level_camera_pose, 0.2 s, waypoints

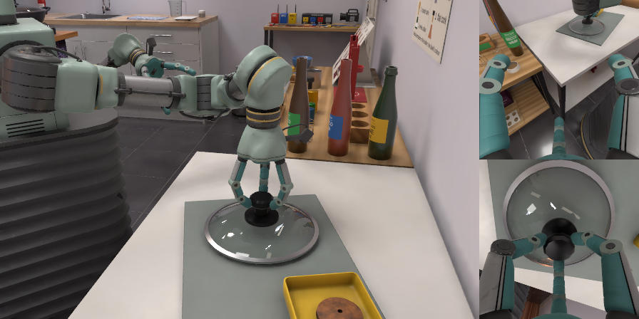R 39 395 700, 0 100 -1, -16 -1 -99, 39, tips 0 -28 146, 24 13 146, -24 13 146. L -205 314 1209, 64 40 -66, -51 -42 -75, 142, tips 0 82 147, 71 -41 147, -71 -41 147. Camera 476, 0 41 91, 100 1 0
R510599425500600499484499401039t500500500i500500500m500500500 L449578552564540434449458425142t500500500i500500500m500500500

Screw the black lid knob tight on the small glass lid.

R510598425500600499503499400040t500498500i501501500m499501500
